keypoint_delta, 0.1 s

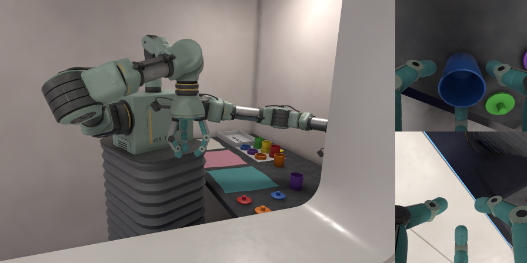R -27 226 701, 0 100 0, 74 0 67, 39, tips 0 -28 146, 24 14 146, -24 14 146. L 564 465 996, 0 100 1, 21 -1 98, 70, tips 0 43 147, 37 -22 147, -37 -21 146. Base. Camera 1396, 0 24 97, 100 -1 0

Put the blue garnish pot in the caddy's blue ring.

R500500500500500500500500500t500500500i500500500m500500500 L500500501499500496501500505t500498500i498501500m502501500 B500500500
